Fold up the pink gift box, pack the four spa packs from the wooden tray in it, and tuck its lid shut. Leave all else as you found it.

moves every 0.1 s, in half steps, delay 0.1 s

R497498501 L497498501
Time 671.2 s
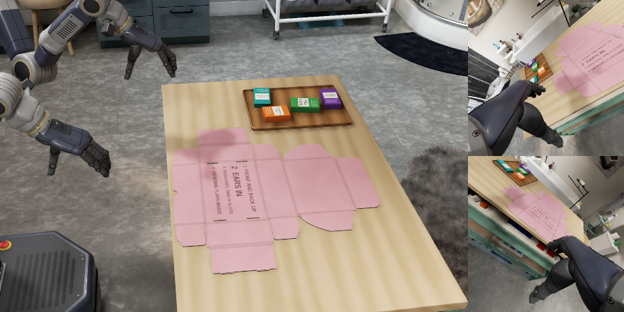C537 R424690489500600500599500516096t515488623i521606624m504606625r487607622l472604602e351698492 L455677573500600500401500484096t515512623i521394624m504394625r487393622l472396602e375680584

B500497500
B501490500
L497500501 B501480499
B502470499
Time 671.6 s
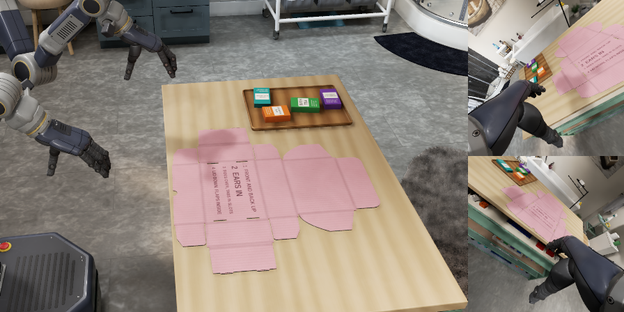C537 R424690487500600500599500516096t515488623i521606624m504606625r487607622l472604602e352698490 L455677572500600500401500484096t515512623i521394624m504394625r487393622l472396602e375680582

B503462499
R499502494 B503455498
B503448498
B504444498
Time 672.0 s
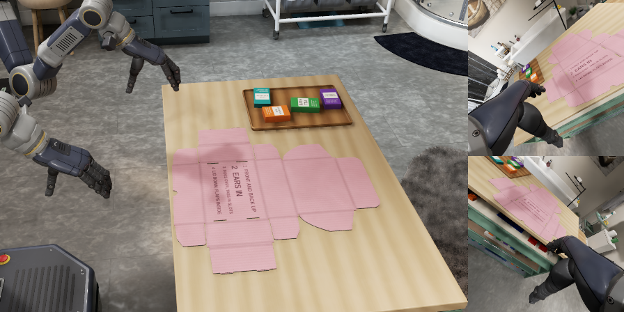C537 R428690469500600500599500515096t515488623i521606624m504606625r487607622l472604602e355698474 L459678553500600500401500485096t515512623i521394624m504394625r487393622l472396602e379680567

B504442498
B504441498
B504441498
B504443498
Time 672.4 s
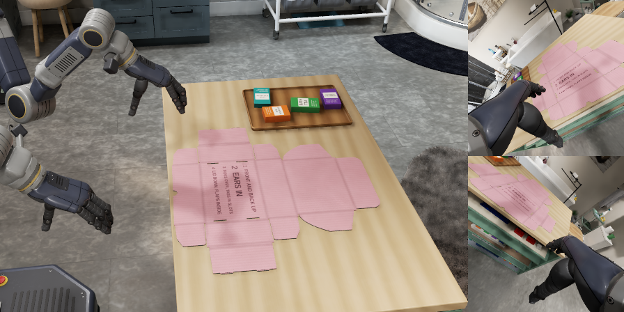C537 R433690443500600500599500515096t515488623i521606624m504606625r487607622l472604602e360698449 L465678527500600500401500485096t515512623i521394624m504394625r487393622l472396602e384680542

L498498503 B503447498
B503452498
B503459498
B502467499
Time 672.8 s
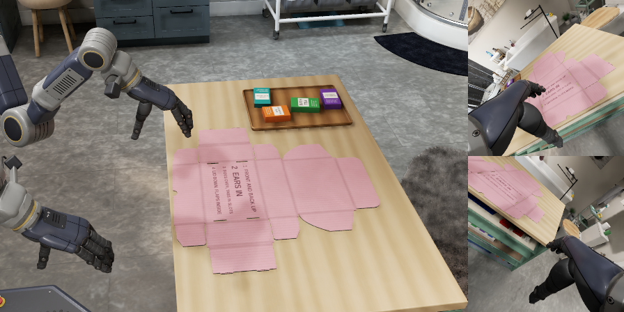C537 R438690418500600500599500514096t515488623i521606624m504606625r487607622l472604602e366698422 L470677501500600500401500486096t515512623i521394624m504394625r487393622l472396602e391680514

B502477499
B501487500
hold
hold
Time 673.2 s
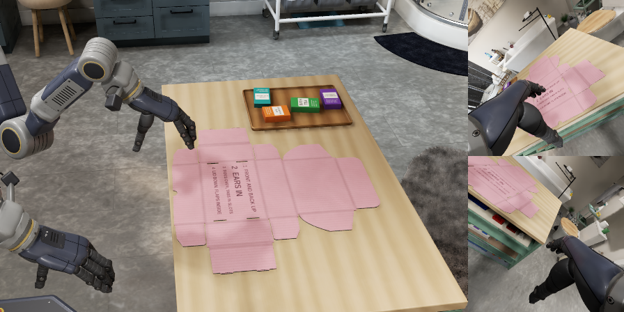C537 R439690411500600500599500514096t515488623i521606624m504606625r487607622l472604602e367698415 L472678495500600500401500486096t515512623i521394624m504394625r487393622l472396602e392680508

hold
hold
hold
hold
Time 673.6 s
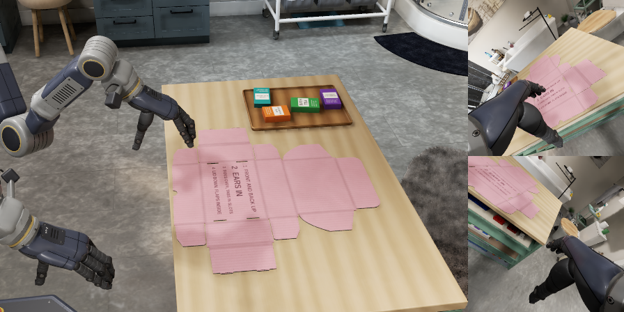C537 R439690412500600500599500514096t515488623i521606624m504606625r487607622l472604602e367698415 L471678496500600500401500486096t515512623i521394624m504394625r487393622l472396602e392680508

hold
hold
hold
hold
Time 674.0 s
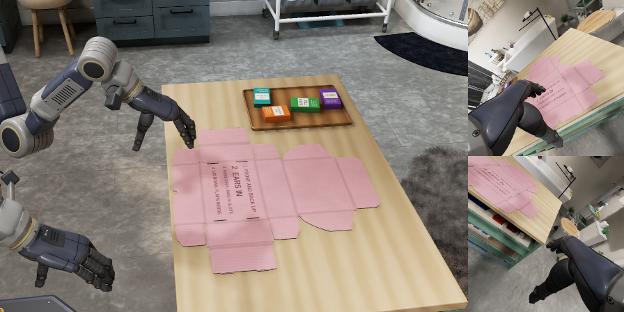C537 R439690412500600500599500514096t515488623i521606624m504606625r487607622l472604602e367698415 L471677495500600500401500486096t515512623i521394624m504394625r487393622l472396602e392680507

R532494521 L514500530
R566490541499500502500 L531500561
R585488553 L540502577499500502500
R588488555499502502500 L542502578498502503500
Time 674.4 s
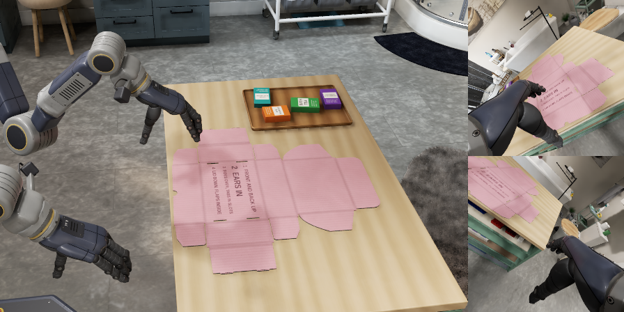C537 R449689417499600500599501514096t515488623i521606624m504606625r487607622l472604602e372695410 L476678504499600500401500486096t515512623i521394624m504394625r487393622l472396602e394680510

R587488557 L541500580
R585486556500502500500e584460471 L538500580502500501500
R585486553e585456479 L538500580502500501500
R586486554502500501500 L539500578
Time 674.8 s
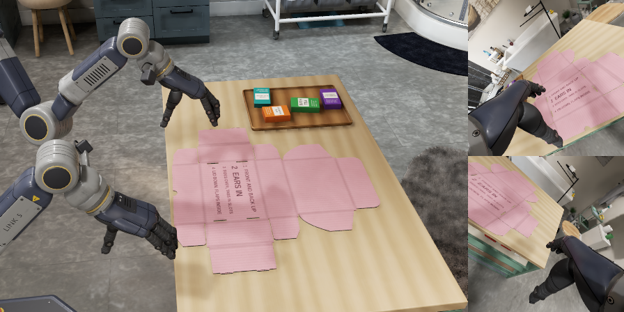C537 R471686431497600499599503513096t515488623i521606624m504606625r487607622l472604602e395685401 L486678523497600500401497487096t515512623i521394624m504394625r487393622l472396602e403676517

R586488554 L541500580499502502500
R588486555500502500500 L541500580
R586486554 L539502578
R586486554500502500500 L539502578500500500500
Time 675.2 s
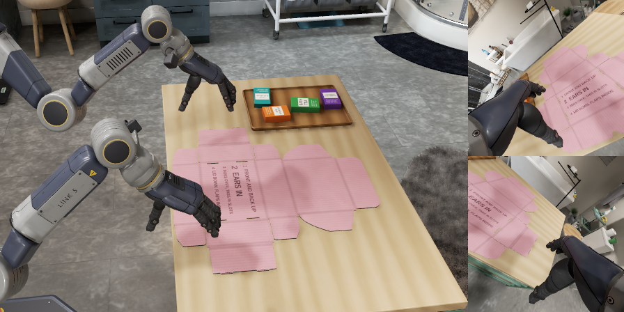C537 R490684443495600499599505512096t515488623i521606624m504606625r487607622l472604602e413675404 L496679540496600499401496488096t515512623i521394624m504394625r487393622l472396602e411672525

R585488553e572448533 L539500578499500502500
R585488553500500500500 L539500578
R586488552500500500500 L539500578502500501500
R584488550500502500500 L539500576502502501500
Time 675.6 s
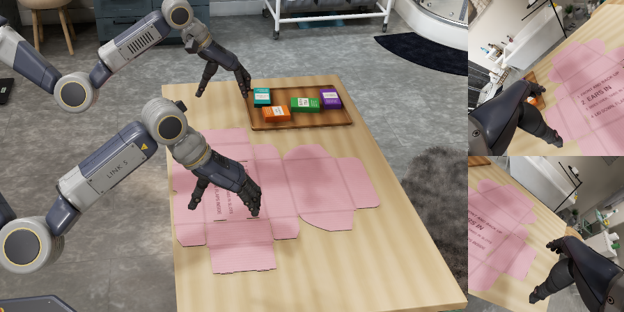C537 R507682454494600499599506512096t515488623i521606624m504606625r487607622l472604602e425667410 L504679555494600499401494488096t515512623i521394624m504394625r487393622l472396602e417667532

R575488547500502500500 L533500567
R560490537 L526500555500500500500
R533494519 L512500532
hold
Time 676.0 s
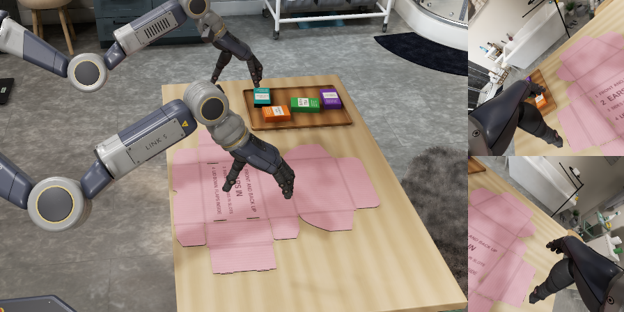C537 R522679463493600499599507511096t515488623i521606624m504606625r487607622l472604602e436656422 L511680569493600499401493489096t515512623i521394624m504394625r487393622l472396602e422659542

hold
R496500495500500500500
L498498499
hold
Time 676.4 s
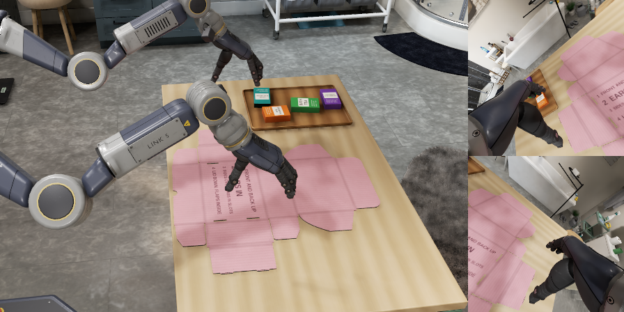C537 R523680463493600499599507511096t515488623i521606624m504606625r487607622l472604602e436655423 L511680569493600500401493489096t515512623i521394624m504394625r487393622l472396602e423658542

hold
hold
R496498499 L494498501
R494496498 L493496500
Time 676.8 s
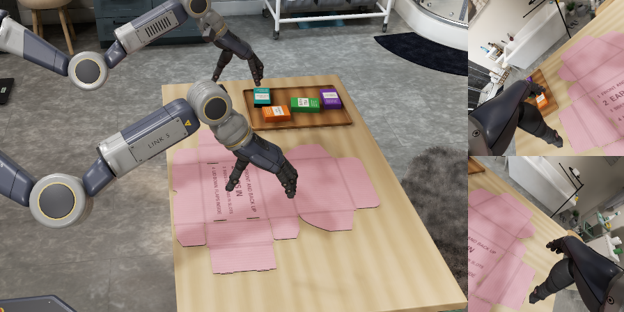C537 R523680463493600499599507511096t515488623i521606624m504606625r487607622l472604602e437655424 L511680569493600500401493489096t515512623i521394624m504394625r487393622l472396602e423658542

hold
R497498501
L497500501
hold
R497502501 L497502501
R497512501e503508499 L497512501e504506498
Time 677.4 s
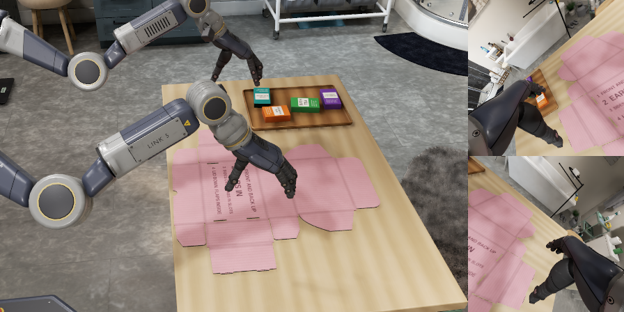C537 R522679463493600499599507511096t515488623i521606624m504606625r487607622l472604602e436655423 L511679569493600500401493489096t515512623i521394624m504394625r487393622l472396602e423658542

R496528499e503524499 L497528501e504522498
R497542501e501538503 L498542499e502536501
R497550501e499544504 L497550501e499540502
R497542501e501538503 L497542501e501536503
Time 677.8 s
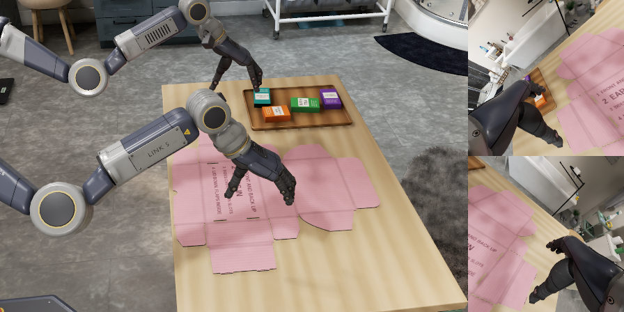C537 R522686463493600499599507511096t515488623i521606624m504606625r487607622l472604602e436660423 L511685569493600500401493489096t515512623i521394624m504394625r487393622l472396602e423664542

R497534501e503534502 L497534501e502534504
R497534501e502536504 L497536501e502536504
R497536501e502538504 L496538499e503536502
R497536501e502538504 L497538501e503536502
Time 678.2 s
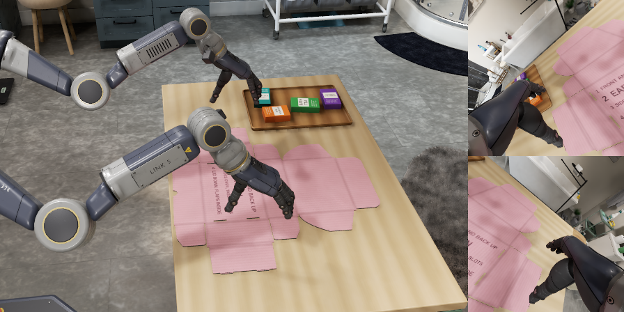C537 R522695463493600499599507511096t515488623i521606624m504606625r487607622l472604602e436669423 L511695569493600500401493489096t515512623i521394624m504394625r487393622l472396602e422673542

R497540501e502538504 L497538501e503536502
R497538501e502538504 L497538501e502536504
R497528501e505532503 L497530501e505532503
R497514501e505520503 L497514501e505518503
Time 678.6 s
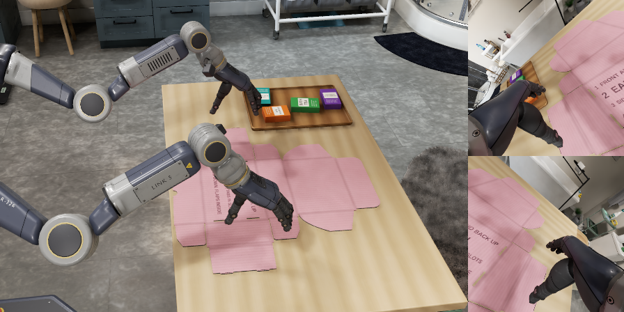C537 R522704463493600499599507511096t515488623i521606624m504606625r487607622l472604602e436678423 L511704569493600500401493489096t515512623i521394624m504394625r487393622l472396602e422681542

hold
hold
hold
hold
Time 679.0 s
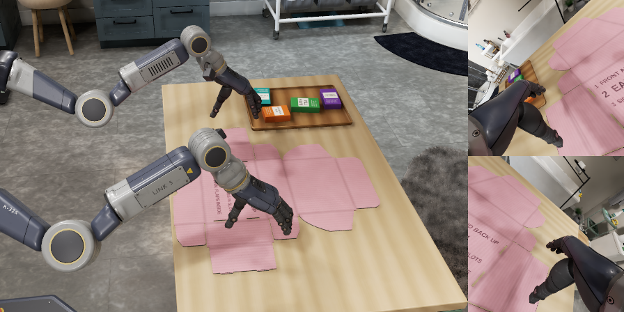C537 R522705463493600499599507511096t515488623i521606624m504606625r487607622l472604602e437681423 L511705569493600500401493489096t515512623i521394624m504394625r487393622l472396602e423684542

R497534498 L497534498
R495564497 L495566497497500501500
R495572497 L495574497
R497562498 L496560499
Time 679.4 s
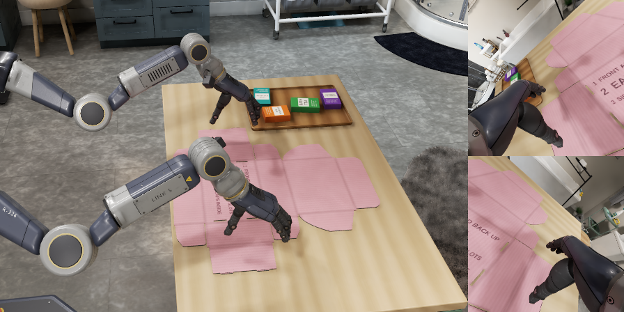C537 R522715463493600499599507511096t515488623i521606624m504606625r487607622l472604602e434686423 L510715568493600498401493489096t515512623i521394624m504394625r487393622l472396602e420689541

R496548499 L496546499
R496532499 L496532499
R496516499 L496516499
L496512499
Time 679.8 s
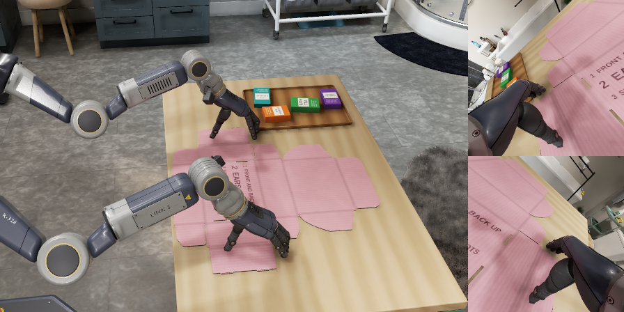C537 R522723462495600499599506511096t515488623i521606624m504607625r487607622l472604602e432690423 L510723568494600499401494489096t515512623i521394624m504393625r487393622l472396602e418693541

hold
hold
R488506500m500499501 L488504500
R479500498 L478500497m500501501
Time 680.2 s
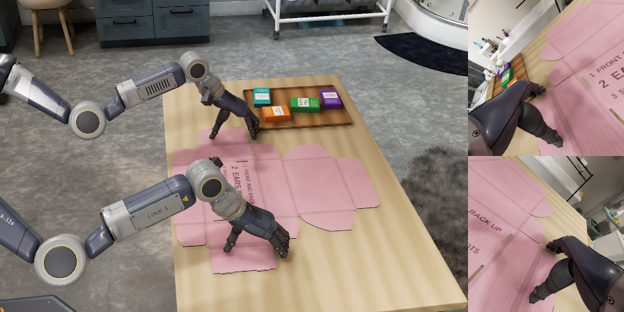C537 R522723462495600499599505511096t515488623i521606624m504607624r487607622l472604602e432690423 L510723568495600499401495489096t515512623i521394624m504393625r487393622l472396602e418693541

R471500497m500497502 L471498497
R466500497 L464498496
R463500495m500494502e489508483 L460500495m500504501
R460502495 L458502494
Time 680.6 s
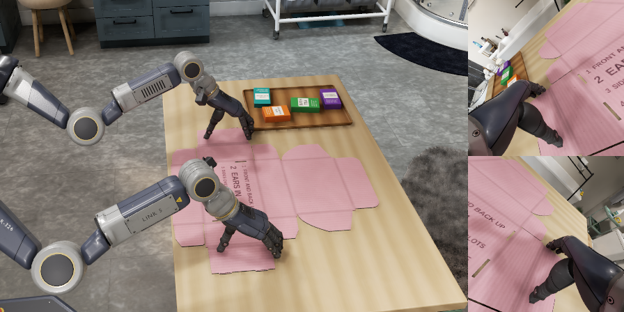C537 R516722462495600499599505511096t515488623i521606624m504609625r487607622l472604602e428694419 L504722567494600499401494489096t515512623i521394624m504392625r487393622l472396602e414698539

R456502495499498504500m500494501 L454502494501498503500m500504501
R451504494 L447502494
R449504493 L444502494
R448504495 L444502494499498502500e475524484
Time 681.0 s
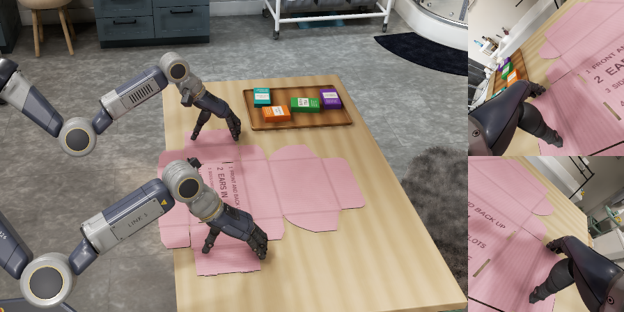C537 R509722461494600499599506512096t515488623i521606624m504607626r487607622l472604602e425697416 L496722566494600499401494488096t515512623i521394624m504393625r487393622l472396602e410703536

R448504495499498504500m500495500 L447502494
R451504494 L447502494
R454504494m500495500 L451502494
R457502496m500496501 L456502495
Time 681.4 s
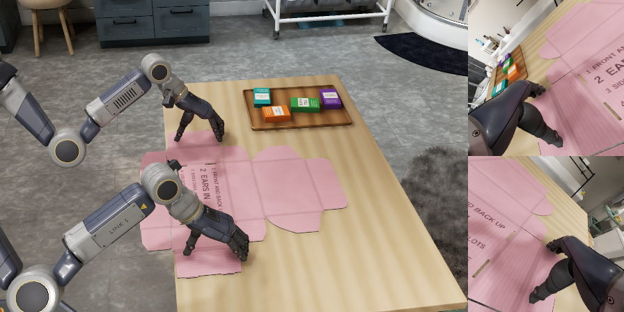C537 R498723459494600499599506513096t515488623i521606624m504606625r487607622l472604602e417703413 L483722565494600499401494487096t515512623i521394624m504394626r487393622l472396602e402711533

R462502496499498502500 L462502496501498503500
R469502496 L469502496
R482502498 L481502497m499503500
Rm500497501
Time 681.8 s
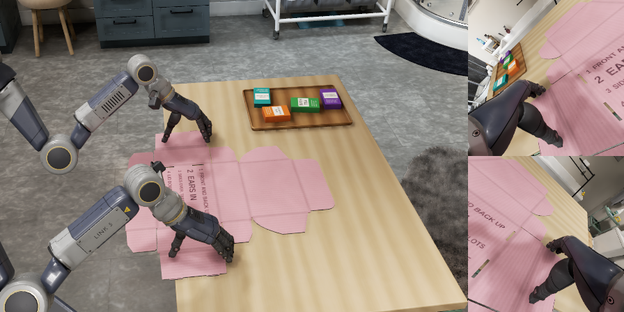C537 R491723458495600499599505514096t515488623i521606624m504605625r487607622l472604602e414706412 L476722564494600499401494486096t515512623i521394624m504394626r487393622l472396602e398713532

hold
Rm500498501 Lm500502501
L497500501499500502500
Le501504517
Rm500499500 L499502502e497510534
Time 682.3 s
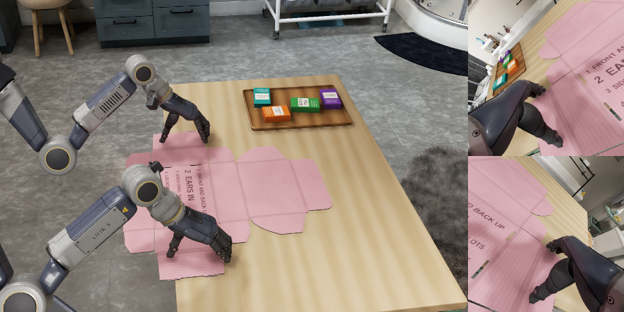C537 R491722458495600499599505514096t515488623i521606624m504605626r487607622l472604602e414706412 L476722563494600499401494486096t515512623i521394624m503394625r487393622l472396602e398713532

Lm501502500e494510542
Le493510543
Le494508542
Lm500501500e494506542
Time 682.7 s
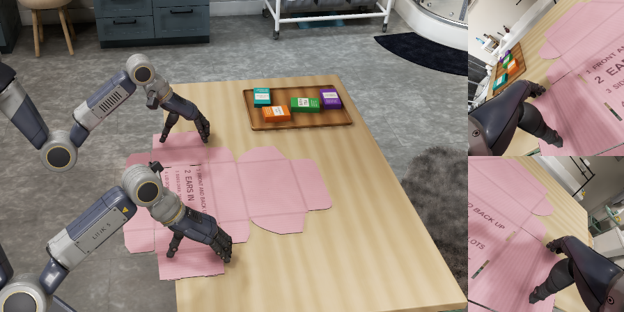C537 R491723458495600499599506514096t515488623i521606624m504605625r487607622l472604602e414706412 L476722563494600499401494486096t515512623i521394624m504395625r487393622l472396602e396716540

Rm500500501 Le494504539
Lm500501501
R496502499501500503500
Lm500501501
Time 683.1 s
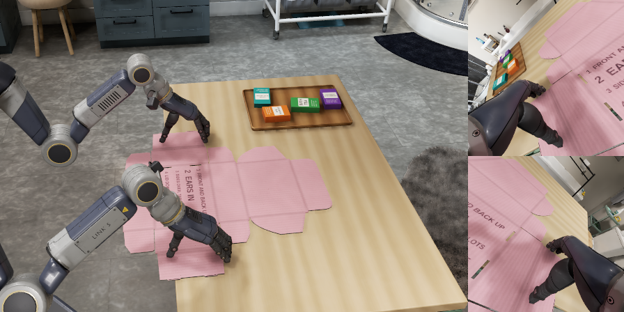C537 R491722458494600499599506514096t515488623i521606624m504605626r487607622l472604602e414706412 L476722563494600499401494486096t515512623i521394624m504394625r487393622l472396602e395717547

hold
L500502500499500502500
Rt500503501i500497501r500497500l500498501 Lm500500501
R501494498t500511501i500489501m500500499r500488500l500491504 L501494503m500499500
R504486498t500511501i500489501r500488500e516482494 L504484505m500499500
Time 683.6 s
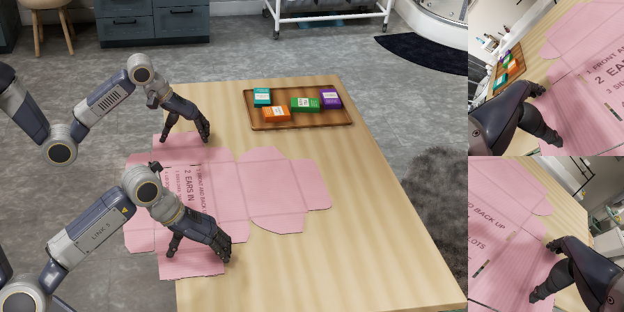C537 R491722458494600499599506514096t515490624i521604625m504606626r488604622l472603603e413706412 L476722563494600499401493486096t515512623i521394624m504395626r487393622l472396602e395717547

R508476496t500512500i500488500r500489500 L508474503
R509472494t500507501i500498501m500495501r500499500 L508472496
R512472493502502501500t500502500i500498500m500496500r500498500l501496502 L504476479
R515472491504502505500t500502500i500497500m500489500r500497500 L500480457499500497500
